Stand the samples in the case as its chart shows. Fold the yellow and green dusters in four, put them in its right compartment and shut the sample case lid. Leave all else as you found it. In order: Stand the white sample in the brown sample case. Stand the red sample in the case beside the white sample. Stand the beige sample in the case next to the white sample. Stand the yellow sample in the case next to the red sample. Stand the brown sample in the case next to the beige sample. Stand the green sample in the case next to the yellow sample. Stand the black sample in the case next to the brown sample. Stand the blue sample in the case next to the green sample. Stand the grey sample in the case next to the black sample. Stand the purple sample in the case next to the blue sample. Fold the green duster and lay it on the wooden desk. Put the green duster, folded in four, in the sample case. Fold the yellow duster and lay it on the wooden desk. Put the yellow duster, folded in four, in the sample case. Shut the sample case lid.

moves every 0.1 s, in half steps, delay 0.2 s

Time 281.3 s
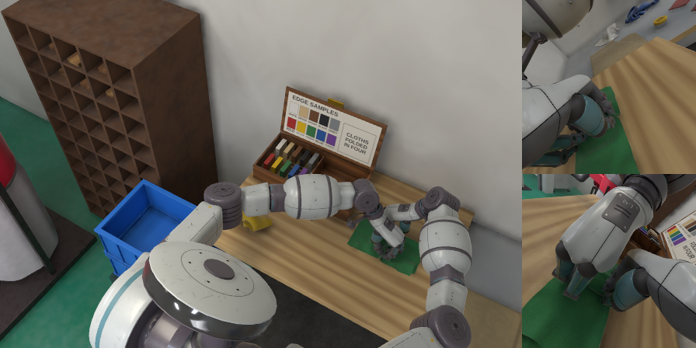C550 R620876495502600499412502548000t524544654i531563655m506563654e619813380 L609875477498600501412498547000t524448651i531430654m507431653e479812480

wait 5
R503508500 L499506498
R503502500 L499500498
R502496499 L500494500
R502488499 L500486500
R500480500 L500480500
R500474500 L500474500
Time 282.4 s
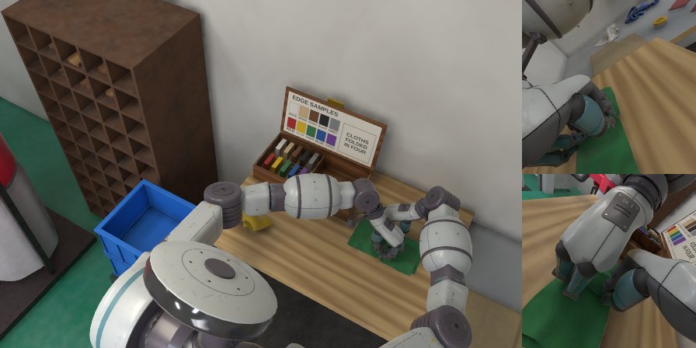C550 R620875495502600499412503548000t524544654i530564655m507563654e620813379 L609874477498600501412498547000t524448651i531430654m507431653e478812481

R498474501 L500474500
R500476500 L500476500
R500478500 L500478500
R502478499 L500476500
R500478500 L499478498
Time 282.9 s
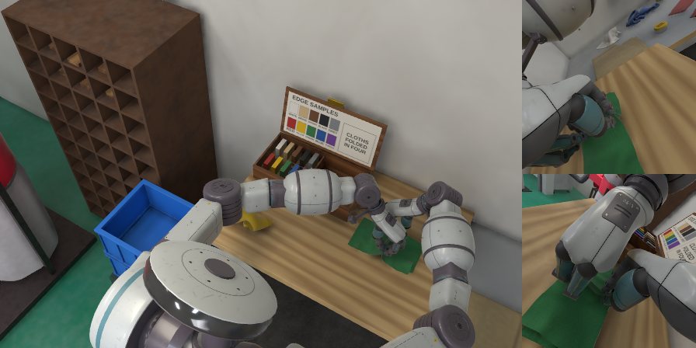C550 R620869495502600499412502548000t524544654i530564655m507563654e621811379 L609867477498600501412498547000t524448651i531430654m507431653e478809482

R500480500 L499480498
R500486500 L500486500
R500490500 L501488502
hold
hold
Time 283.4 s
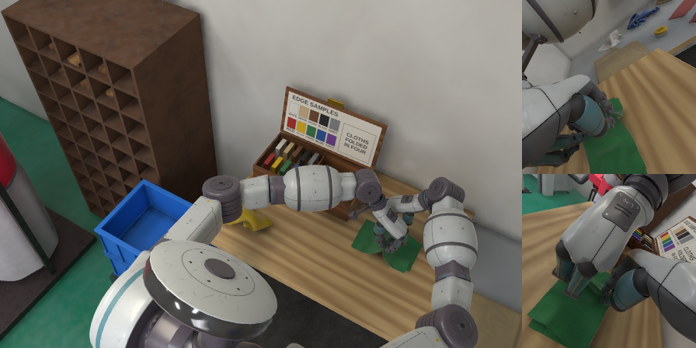C550 R620864495502600499412502548000t524544654i530564655m507563654e622809378 L609862477498600501412498547000t524448651i531430654m507431653e478807483

hold
hold
R500494500 L499496498
R500488500 L500488500e498488504
R501480502 L500478500e500482506
R501474502 L500472500
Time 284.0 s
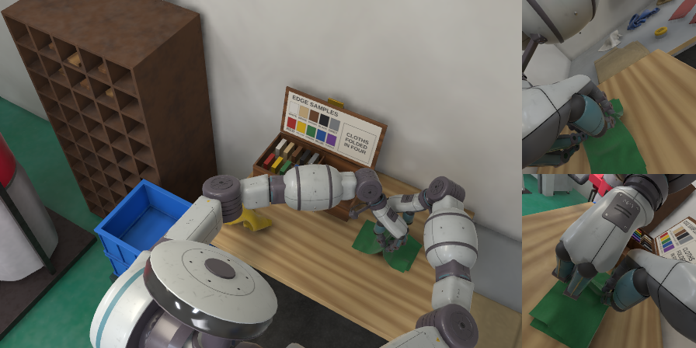C550 R620863495502600499412502548000t524544654i530564655m507563654e622809378 L609861477498600501412498547000t524448651i531430654m507431653e478806483

R500468500 L500468500
R500464500e507480499 L500464500
R500462500e508478501 L500462500
R501460502 L500462500
R498464501 L500462500
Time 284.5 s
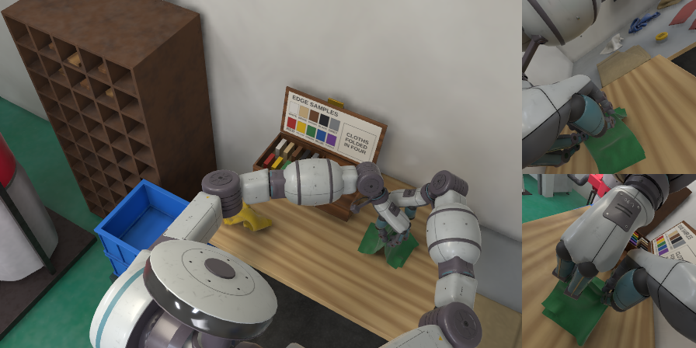C550 R620854495503600499412503548000t524544654i530564655m507563654e623804378 L609853477498600501412498547000t524448651i531430654m507431653e478802484

R500462503 L500460503
R500462506 L501460507
R499462511 L499464511
R497468518501500502500 L499468517502500499500e498478507
R497474524503502500500 L495474525
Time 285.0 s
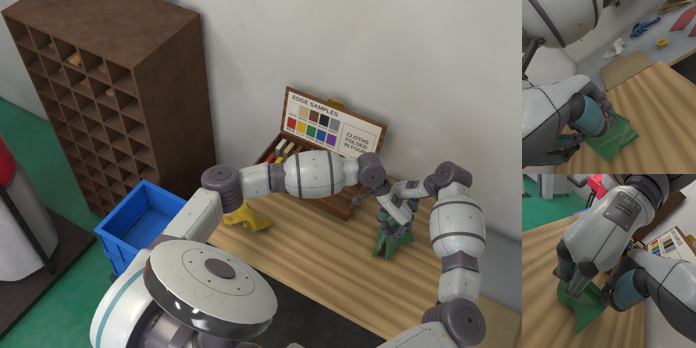C550 R620846496502600499412502548000t524544654i530564655m507563654e624801379 L609844478498600501412498547000t524448651i531430654m507432653e478798485

R496480529504502499500 L493480532503502497500
R496482532506502498500 L494488534505504496500
R494490536 L494492536505504496500
R494496536503502497500 L494496536505502496500
R495498538505502496500 L494496539505502496500
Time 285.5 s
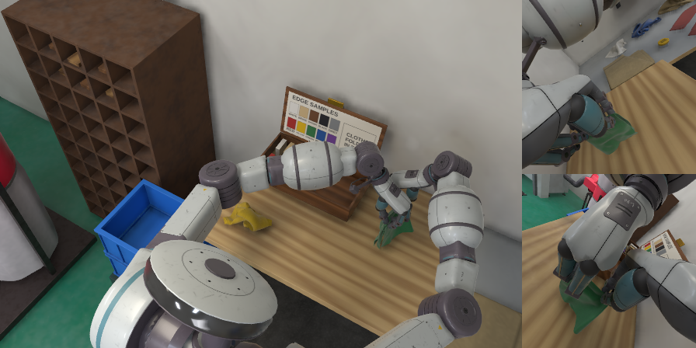C550 R619840503503600502413501549000t524544654i530564655m507563654e622798384 L608838485500600504413498549000t524448651i531430654m507432653e477795487

R495500538506502498500 L494498539
R495496538506502498500e485486526 L494498539503502497500
R495498538506504498500e483486527 L494498536505502496500
R495496538e479488525 L494498536506502498500
R492498538506502498500e479492528 L492496538506502498500
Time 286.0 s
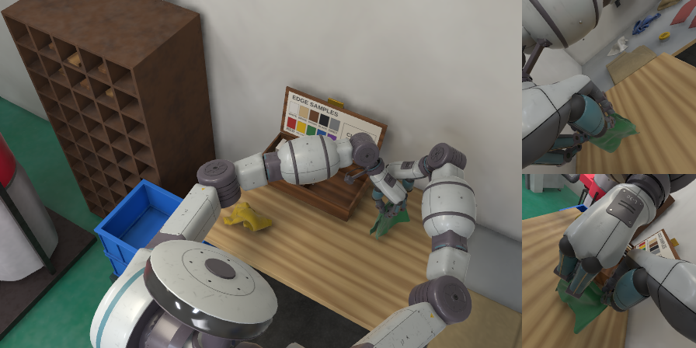C550 R618839514505600506414501551000t524544654i530564655m507563654e617795393 L607838496503600507414499551000t524448651i531430654m507432653e476794487

R494498536506502498500 L492500538505502496500
R495498538506502498500 L494496539505502496500
R495498538505502496500 L494496539505502496500
R494498536505502496500 L494498536505502496500
R496498532 L493500535503502497500
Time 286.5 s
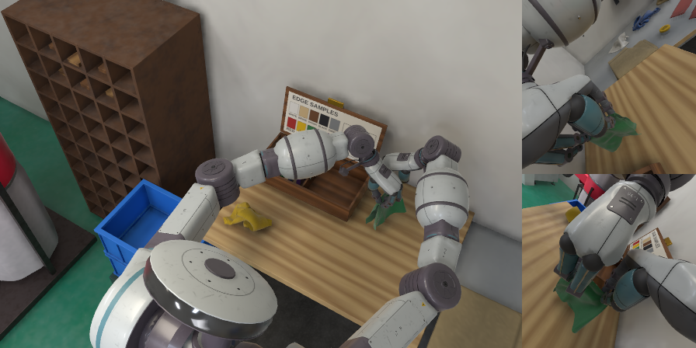C550 R617839522506599510415500552000t524544654i530564655m507563654e612793399 L605837505506599510415500552000t524448651i531430654m507432653e475794488

R495498531504502499500 L495498531503502497500
R498498525504502499500 L497496524e500490503
R499498517 L497498515
R499498508 L499498508503500500500
R500500503
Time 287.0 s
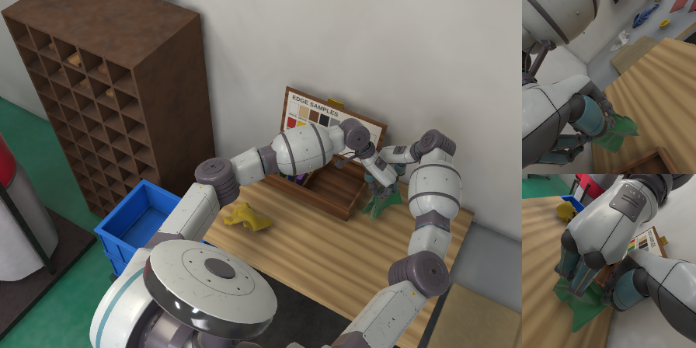C550 R616838530507599513415499553000t524544654i530564655m507563654e605790407 L604836513508599512415500553000t524448651i531430654m507432653e475792488

L500500500
hold
hold
hold
hold
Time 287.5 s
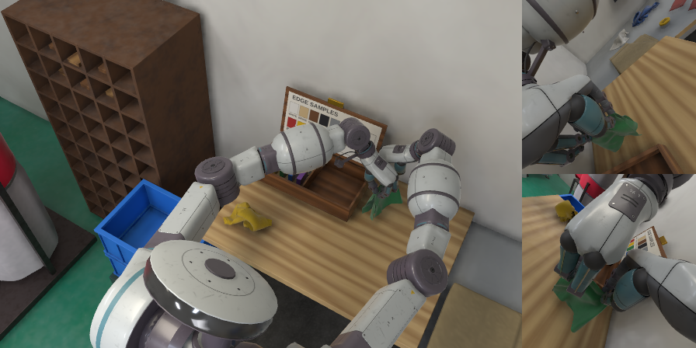C550 R616838531507599513415499553000t524544654i530564655m507563654e605790407 L604836513508599513415500553000t524448651i531430654m507432653e475792488

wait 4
R497502503502500499500 L496502501
R494506505 L493506504
R490512506 L490512506502500499500
R485514510502500499500 L488514507
R482518513 L482518510
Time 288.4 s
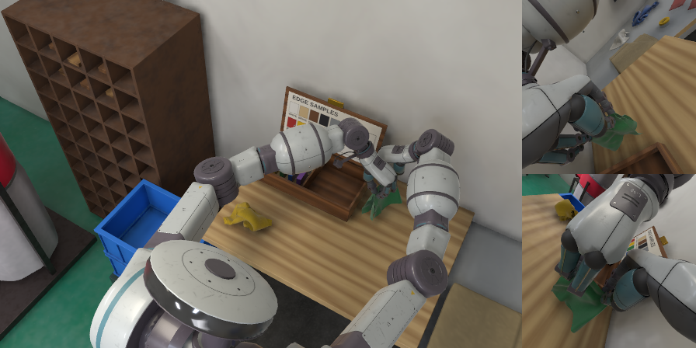C550 R614839531508599514415499553000t524544654i530564655m507563654e605791407 L603837514508599514415500553000t524448651i531430654m507432653e474793488

R480520514502502499500 L481520511502500499500
R482520513503502497500 L479522512
R482520513 L479520512502500499500
R482520513 L479518512
R479520512502500499500 L479518512502500499500
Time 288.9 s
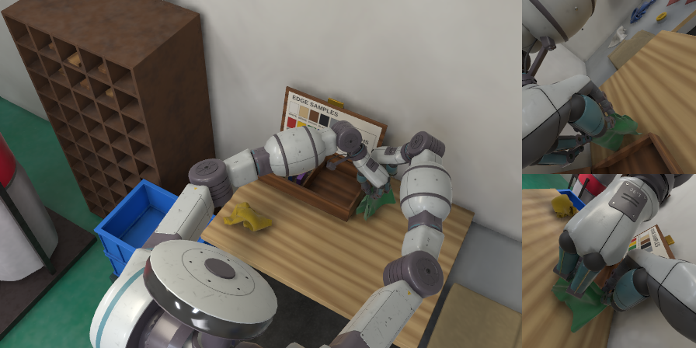C550 R610843534510598515416500554000t524544654i530564655m507563654e603793408 L599842517509598515415500553000t524448651i531430654m507432653e470796489

R479520515 L478518514502500499500
R479518515503500497500 L478516514503500497500
R477516516 L476514512
R478516514 L475514513e475504505
R476514515503502500500 L475512513e475502505
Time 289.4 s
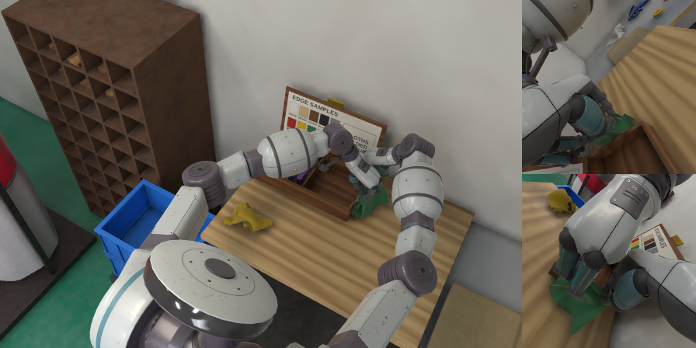C550 R605848538511598516416500554000t524544654i530564655m507563654e600796410 L593847521511598517415500553000t524448651i531430654m507432653e463800490

R476514515e495504504 L476512515502500499500e477504504
R476514515502500499500 L476514515e477508504
R477510516503500497500 L476512515502500499500e476506502
R476514515 L475512513
R476516515 L475514513502500499500
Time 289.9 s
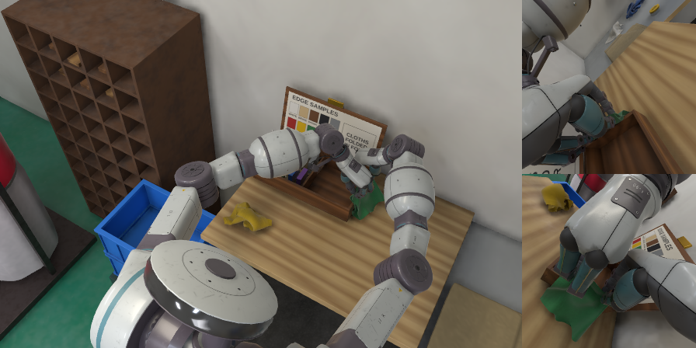C550 R598851542512598518416500555000t524544654i530564655m507563654e597797412 L587850524511598518415500553000t524448651i531430654m507432653e457801491

R477514516502500499500 L476514515
R479516515 L476516515502500499500
R478518514 L479518512m500508496
R479522512 L479522510
R482522513 L481522511
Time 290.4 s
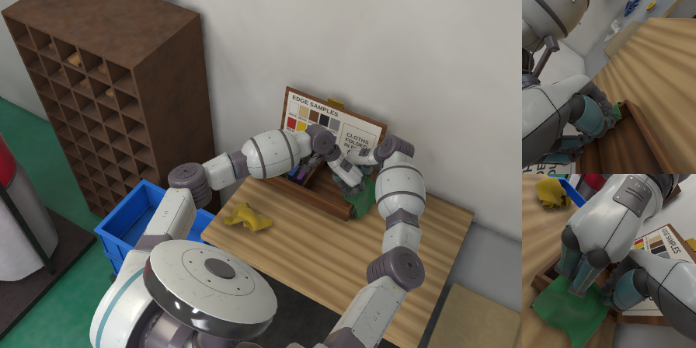C550 R592856545512598518417500555000t524544654i530564655m507563654e593799415 L581854528512597519415501553000t524448651i531430654m506432653e452803491

R485524513 L482522510
R483524511 L484524509
R485526510 L484526509
R488524507 L485524507
R488522507 L488520507
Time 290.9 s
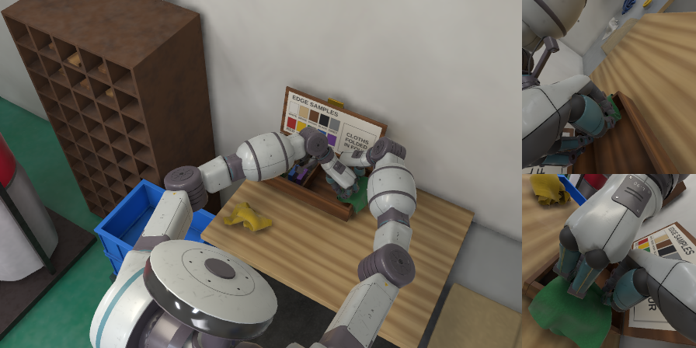C550 R588861548512597519417500555000t524544654i530564655m507563654e588801418 L577860531512597519415501553000t524448651i531430654m506432653e449806491

R492516506 L491514505
R494512505 L493510504
hold
R498504501 L498502501
hold
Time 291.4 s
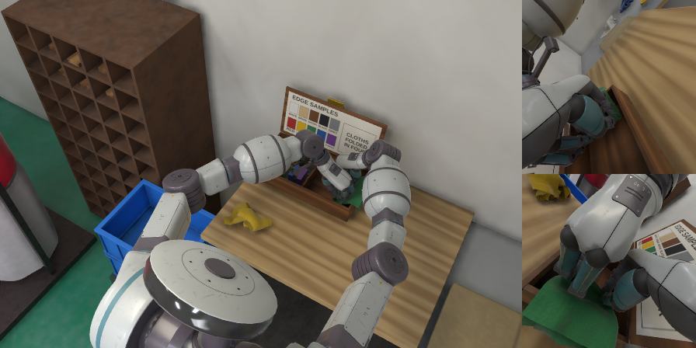C550 R586865550512597519417500555000t524544654i530564655m507563654e585802419 L574863532512597519416501554000t524448651i531430654m506432653e448808490

hold
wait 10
L499502498
R497502503 L496502501e495494504
R494506505 L494504502
R492508506 L492506506
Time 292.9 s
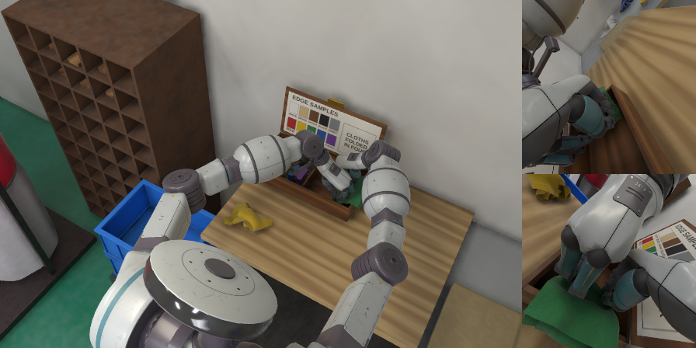C550 R586865550512597519417500555000t524544654i530564655m507563654e585802419 L574863532512597519415501553000t524448651i531430654m506432653e448808490

R492508506 L491508505
R491508505503500500500 L490508506
R491508505 L491506505
R493508504 L491508505
R492504506 L491506505
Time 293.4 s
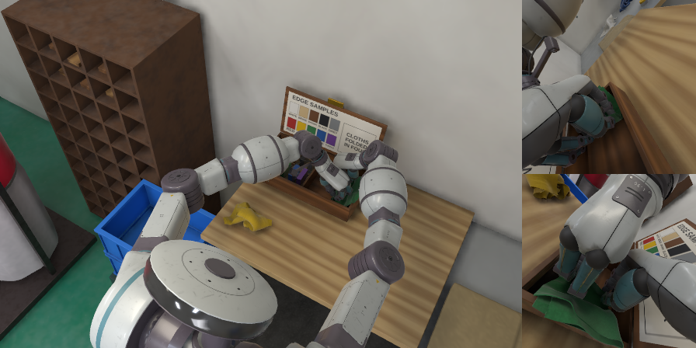C550 R584867551512597520417499555000t524544654i530564655m507563654e583803420 L572865533512597519415501553000t524448651i531430654m506432653e447808490

R492506506 L490508506501500502500
R490506506 L491506505
R490506506 L491506505
R491506505 L491506505
R492506506 L491506505
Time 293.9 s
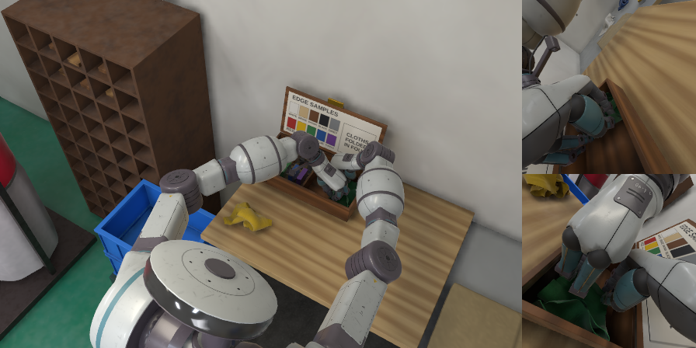C550 R582868552512597520417499555000t524544654i530564655m507563654e581803421 L570867535512597519415500553000t524448651i531430654m506432653e445809490

R491506508 L491504505
R490504506 L490504506
R490504506 L490504506
R490504506 L490502506
R490504506 L491502505
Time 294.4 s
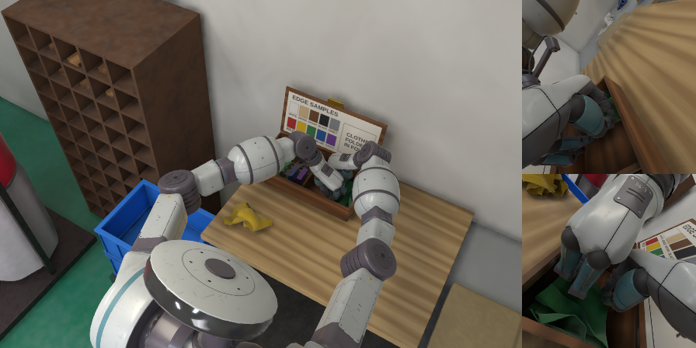C550 R579870554512597520417499555000t524544654i530564655m507563654e578803423 L568868536512597519416500554000t524448651i531430654m506432653e444810490

R490504506 L490502506
R491504508e485486510 L490504506
R491502508e486484512 L491502508
R494500505e489488509 L491500505
R496504501e494498505
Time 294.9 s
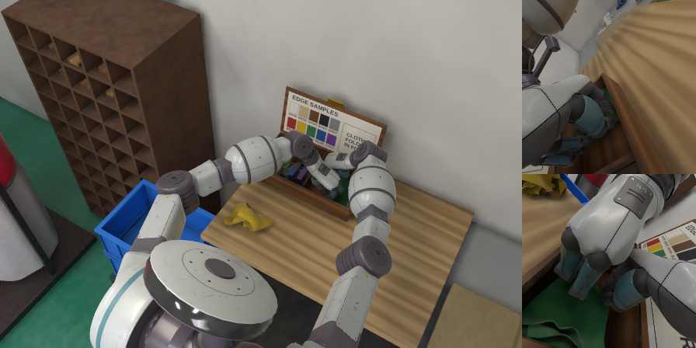C550 R577871555512597520417499555000t524544654i530564655m507563654e574800426 L565869538512597519416500553000t524448651i531430654m506432653e443810490

Re498498501
L502500499
hold
hold
hold
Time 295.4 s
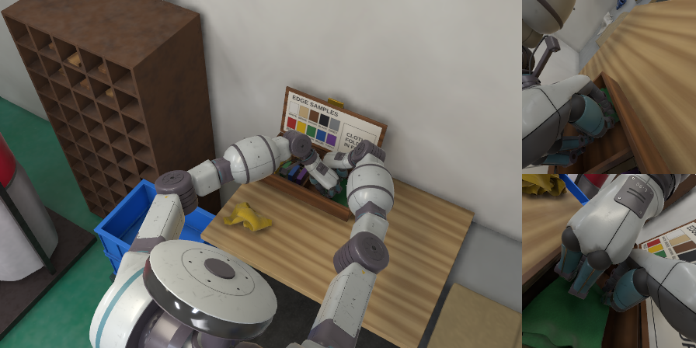C550 R576871556512597520417499555000t524544654i530564655m507563654e574800426 L565869538512597519416500553000t524448651i531430654m506432653e442810490

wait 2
L500500500
R498502501 L498500501
R495502504 L495500504
R491502505498500501500 L491500505
R491500505 L490500506
R491500505 L491500505
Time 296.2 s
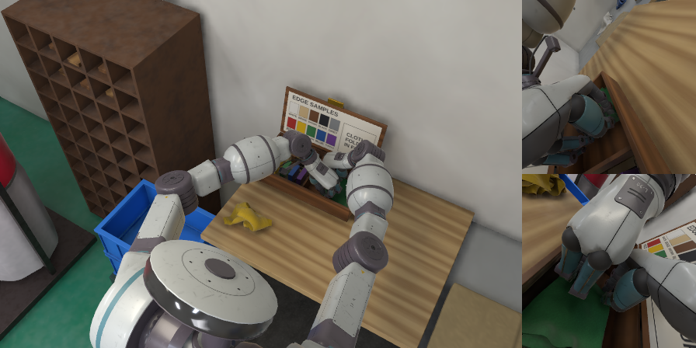C550 R575871556512597520417499555000t524544654i530564655m507563654e573800426 L564869539512597519416500554000t524448651i531430654m506432653e442810490

R495500504 L495500504
L498500501
R500500500
Re504496502
hold
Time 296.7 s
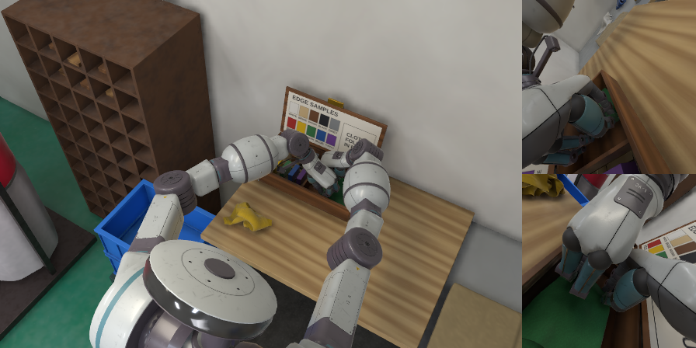C550 R574871557512597519417499555000t524544654i530564655m507563654e569798428 L563869540512597519416500554000t524448651i531430654m506432653e441810490

hold
hold
hold
R500502500
Rt501528489i498484492m500494496 Lt500482493i498515494m500504498
Rt499511496i499498497m499504499 Lt499497499i498504498m500497500
